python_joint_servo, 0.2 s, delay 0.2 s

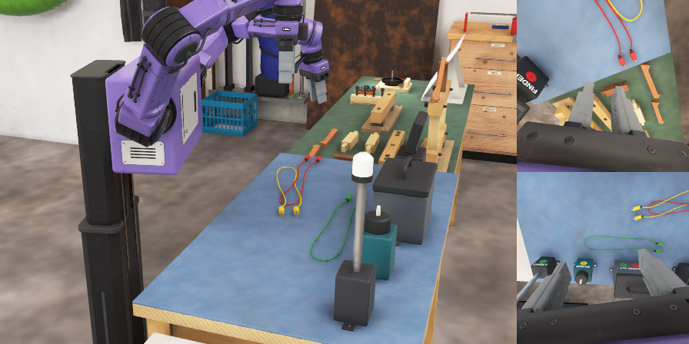R joints 155 37 63 98 96 126 -171, 396 -151 1278, 0 0 -100, 0 100 0, 94. L joints 151 68 42 116 -46 -108 113, 462 345 1094, 17 14 -98, -63 78 0, 27. Torso joints 765. Base. Camera 496 -1659 1610, -10 93 -36, 99 11 0
right.servo_j([2.705, 0.643, 1.100, 1.702, 1.673, 2.206, -2.993])
right.gripper.move(0.094)
left.servo_j([2.627, 1.189, 0.740, 2.030, -0.809, -1.880, 1.973])
left.gripper.move(0.027)
torso.move(0.765)
base.move(0.000, 0.000, 0.000)

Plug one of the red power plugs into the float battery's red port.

right.servo_j([2.704, 0.643, 1.100, 1.703, 1.673, 2.205, -2.992])
left.servo_j([2.462, 1.228, 0.577, 2.069, -1.230, -1.716, 2.390])
